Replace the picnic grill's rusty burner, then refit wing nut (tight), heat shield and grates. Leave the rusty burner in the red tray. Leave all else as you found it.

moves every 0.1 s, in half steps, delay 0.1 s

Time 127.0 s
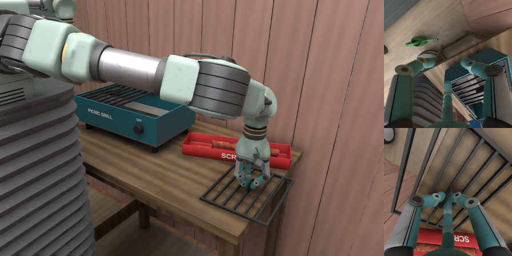C524 R547620430499600500415499553000t500486645i505502645m496502646e516535372 L383570557500600500556500583059t500538647i533481646m467481647e314509538

R492402506
R473384527
R452388548
R432404571
R422422583
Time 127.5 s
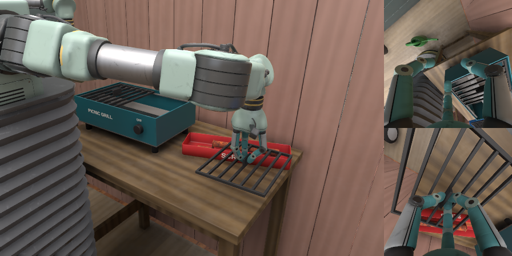C524 R541598437500600500415500553000t500486645i505502645m496502646e516530371 L382570557500600500556500583059t500538647i533481646m467481647e314509538

R417432589e517498565
R415436591e517496576
R414438589
R414438589
R414442589
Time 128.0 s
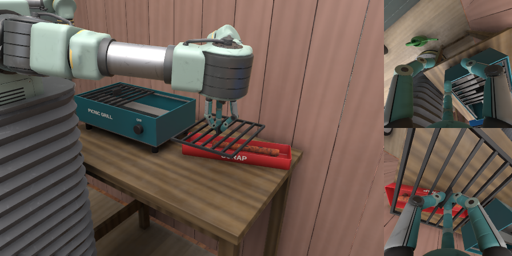C524 R522586458500600500415500553000t500486645i505502645m496502646e519530387 L383570557500600500556500583059t500538647i533481646m467481647e314509539

R414444592
R410454593
R408462595
R407476596
R408484598
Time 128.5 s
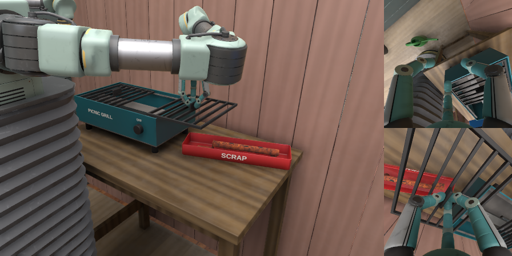C524 R503577479500600500415500553000t500486645i505502645m496502646e519529411 L382570557500600500556500583059t500538647i533481646m467481647e314509538

R408490598
R408492598
R408492598
R408494595
R414502589
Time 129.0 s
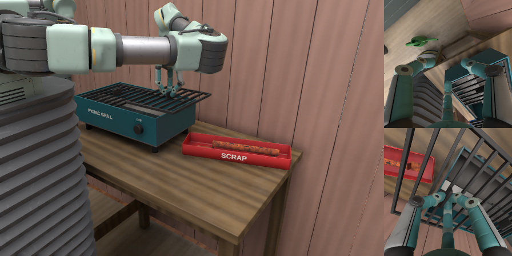C524 R482577502500600499415500553000t500486645i505502645m496502646e510530438 L382570557500600500556500583059t500538647i533481646m467481647e314509538

R424510579
R446516554
R470518527501502499500
R490512507
R497504500
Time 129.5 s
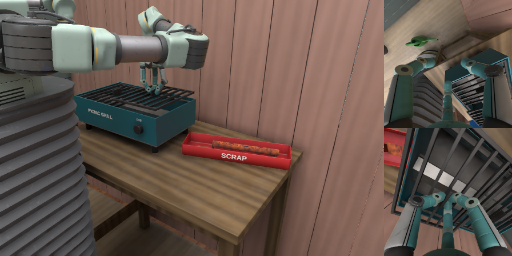C524 R471582514500600499416500554000t500486645i505502645m496502646e502533451 L382570557500600500556500583059t500538647i533481646m467481647e314509538

hold
R499494499500498500500
hold
hold
hold
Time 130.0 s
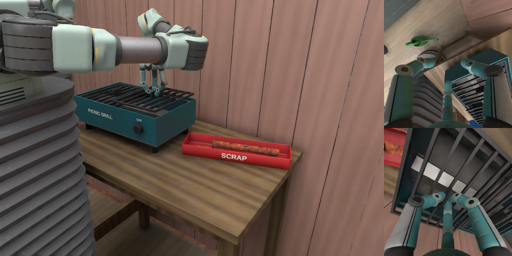C524 R471582514500600500415500553000t500486645i505502645m496502646e502533451 L382570557500600500556500583059t500538647i533481646m467481647e314509538

hold
hold
R500492494
R501492493
hold
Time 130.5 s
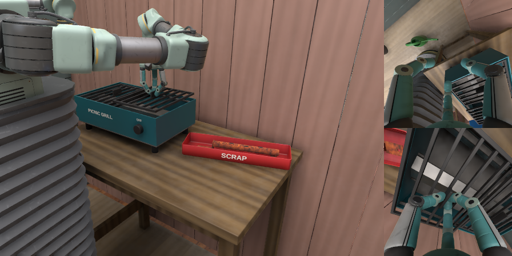C524 R471582513500600500415500553000t500486645i505502645m496502646e502533451 L382570557500600500556500583059t500538647i533481646m467481647e314509538

R501494496
hold
hold
hold
R500498497501500501500
R501502499
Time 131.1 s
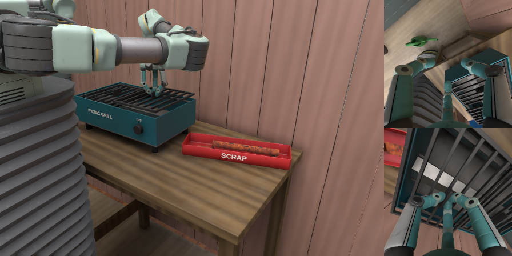C524 R472582513500600500415500553000t500486645i505502645m496502646e503534451 L382570557500600500556500583059t500538647i533481646m467481647e314509538

R501510499500500503500
R501514499
R499516499
R499516499
R497512497
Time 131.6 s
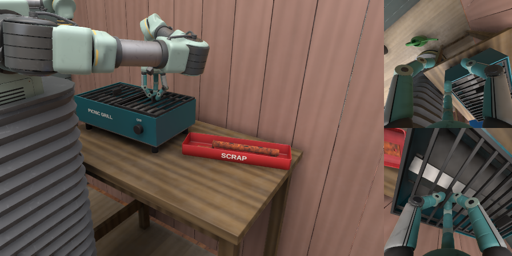C524 R472587514498600500415499553000t500487645i505502645m496502646e503537450 L382570557500600500556500583059t500538647i533481646m467481647e314509538

R499508496
R499506496
hold
hold
R500498497
R501492496t500528481
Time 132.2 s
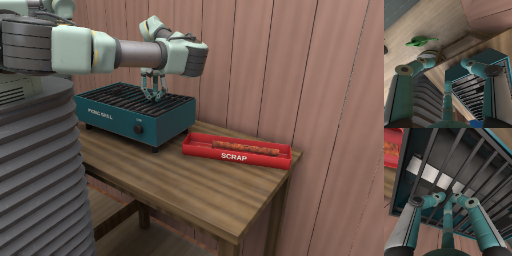C524 R472588514499600500415499553000t500487645i505502645m496502646e502537450 L382570557500600500556500583059t500538647i533481646m467481647e314509538

R500486497
R500478497
R497474497
R494474497
R496480499
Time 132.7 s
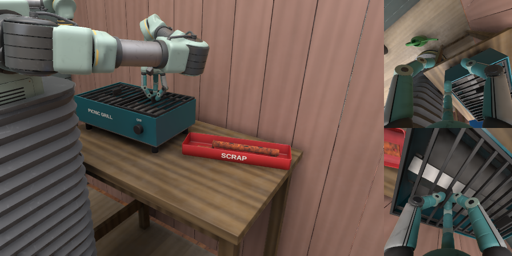C524 R472585514498600500415499553000t500487645i505502645m496502646e503535450 L382570557500600500556500583059t500538647i533481646m467481647e314509538

hold
hold
hold
hold
R499496496503500503500
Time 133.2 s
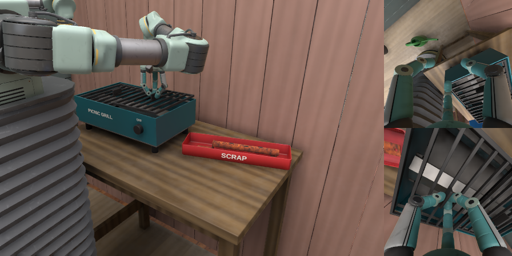C524 R471584514498600500415499553000t500487645i505502645m496502646e502535451 L382570557500600500556500583059t500538647i533481646m467481647e314509538

R499498496504500504500
R500504494
R500506497
R500508497
R499508499
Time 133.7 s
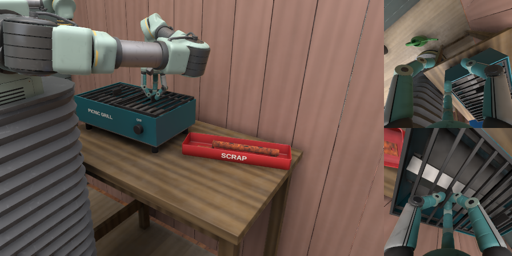C524 R471586514496600502415496553000t500487645i505502645m496502646e503537449 L382570557500600500556500583059t500538647i533481646m467481647e314509538

R496506499
R494502500
R494500500
hold
hold
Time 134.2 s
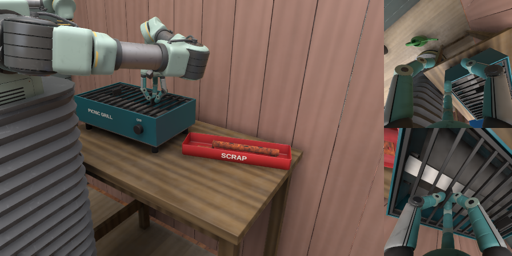C524 R471589514496600502415496553000t500487645i505502645m496502646e503539450 L382570557500600500556500583059t500538647i533481646m467481647e314509538

R499494499
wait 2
R497498497t500515492i479489485m521488484
Rt500499500i499500500m501500500
Rt500499500i501501500m499501500
R499498499500502500500t500498500i502501500m498501500
R500490497t500498499i502501499m498501499
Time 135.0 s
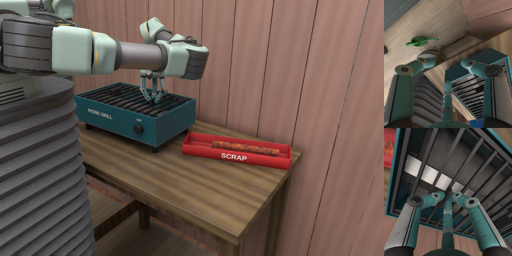C524 R470589514497600502415496553005t500483646i507503646m494503647e502539450 L382570557500600500556500583059t500538647i533481646m467481647e314509538

R500476497t500492500i510506500m491506500
R499452496t500481500i517510500m482511500
R497432492t500476501i523514501m476514500
R489414477499498499500t500484501m481511500
R482406465499498496500t500495500
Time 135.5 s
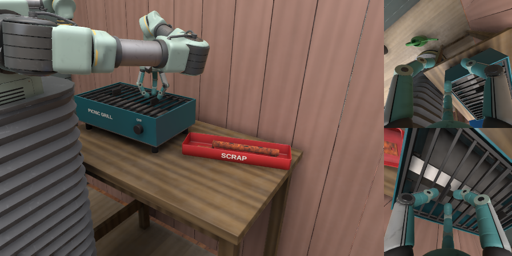C524 R470580513497600502416496554048t500462646i525514647m475514647e503532450 L382570557500600500556500583059t500538647i533481646m467481647e314509538

R479410459t500502500
R480420460499500496500
R484442470497500497500
R490460479
R493480487
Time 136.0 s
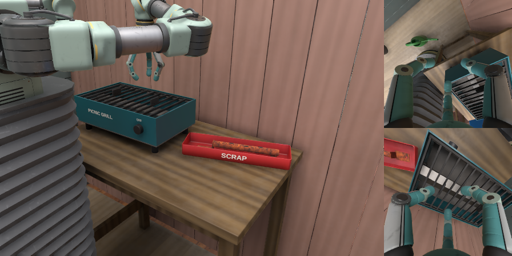C524 R466563506500600501415499553059t500462646i532519647m467519647e504521449 L382570557500600500556500583059t500538647i533481646m467481647e314509538

hold
hold
hold
hold
hold
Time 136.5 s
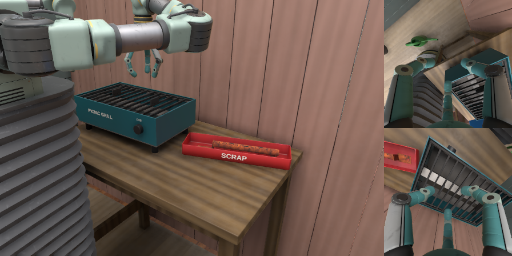C524 R466561505500600500415500553059t500462646i532519647m467519647e504520449 L382570557500600500556500583059t500538647i533481646m467481647e314509538

hold
hold
hold
hold
hold
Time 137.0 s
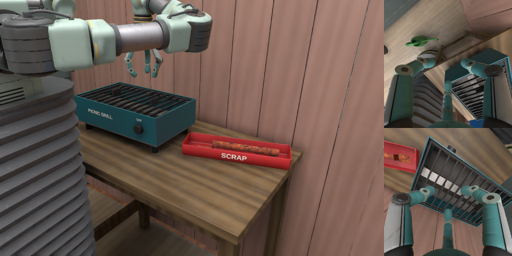C524 R466561505500600500415500553059t500462646i532519647m467519647e504520449 L382570557500600500556500583059t500538647i533481646m467481647e314509538

done
